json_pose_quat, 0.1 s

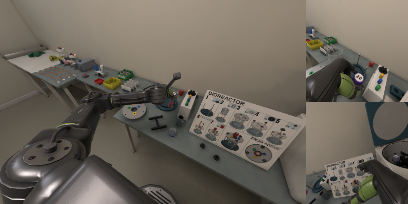R 420 -308 1140, 29 77 -58, 93 -36 -1, 96, tips 15 -12 123, 21 106 124, 4 106 125, -13 107 122, -28 104 102. L 549 167 1051, 56 -43 -70, -60 -80 0, 17, tips 15 -25 124, 15 -69 125, 7 -45 65, -10 -42 58, -22 -41 54. Base. Head 30 44. Camera 94 40 1432, 63 36 -69, 50 -87 0
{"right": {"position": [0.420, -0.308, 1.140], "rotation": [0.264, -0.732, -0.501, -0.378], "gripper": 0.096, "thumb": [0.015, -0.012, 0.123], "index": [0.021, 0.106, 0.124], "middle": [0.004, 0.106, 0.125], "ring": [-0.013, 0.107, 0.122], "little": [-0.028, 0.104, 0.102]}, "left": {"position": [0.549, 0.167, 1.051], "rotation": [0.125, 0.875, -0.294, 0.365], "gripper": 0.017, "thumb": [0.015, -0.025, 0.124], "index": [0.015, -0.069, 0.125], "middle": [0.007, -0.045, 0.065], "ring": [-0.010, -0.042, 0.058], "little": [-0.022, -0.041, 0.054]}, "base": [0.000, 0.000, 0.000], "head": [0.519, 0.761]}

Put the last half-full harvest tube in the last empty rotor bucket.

{"left": {"position": [0.547, 0.142, 1.032], "rotation": [0.129, 0.871, -0.305, 0.362], "gripper": 0.002, "thumb": [0.016, -0.030, 0.123], "index": [0.015, -0.064, 0.124], "little": [-0.021, -0.041, 0.053]}}
